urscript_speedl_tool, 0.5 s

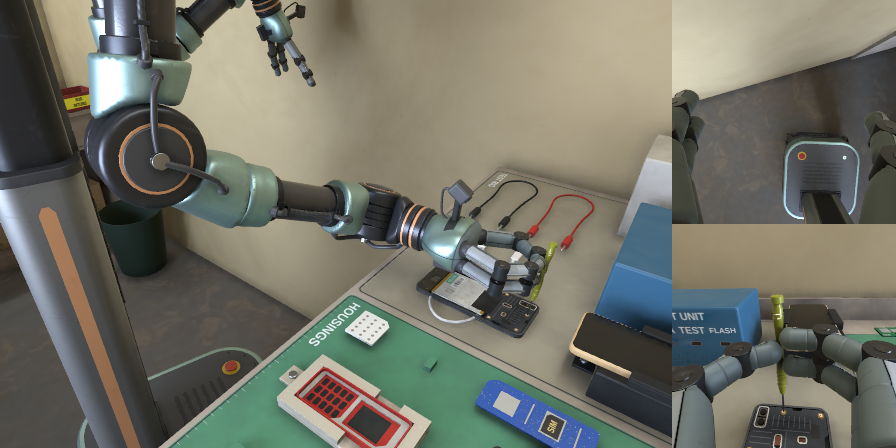R 248 319 426, 83 3 -56, -56 -2 -83, 0, tips 0 -10 131, 12 5 130, -12 6 130. L -97 238 1099, 31 93 20, 54 0 -84, 126, tips 0 75 145, 12 -74 147, -12 -74 147. Base. Camera 398, 0 51 86, 100 0 0

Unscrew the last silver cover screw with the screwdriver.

speedl(in_tool([0.000, -0.002, 0.003, 0.82, 0.01, -0.03]), a=5) # right
rq_move(255) # right
set_thumb([0.000, 0.000, 0.000]) # right
set_index([0.000, 0.000, 0.000]) # right
set_middle([0.000, 0.000, 0.000]) # right
speedl(in_tool([-0.001, 0.000, -0.001, 0.00, 0.00, 0.00]), a=5) # left
rq_move(0) # left
set_thumb([0.000, 0.000, 0.000]) # left
set_index([0.000, 0.000, 0.000]) # left
set_middle([0.000, 0.000, 0.000]) # left
set_base([0.000, 0.000, 0.000])
